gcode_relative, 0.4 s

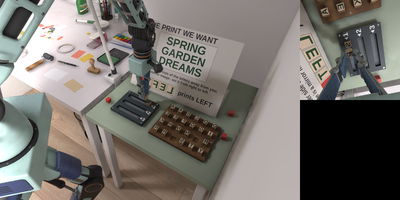R 419 265 74, 0 -1 -100, -71 -70 0, 17. Base. Camera 316 -364 673, 14 69 -71, 98 -21 -1

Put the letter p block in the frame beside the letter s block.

G91 G1 X1.0 Y-0.9 Z-18.5 A0.0 B0.0 C0.0 S0.2
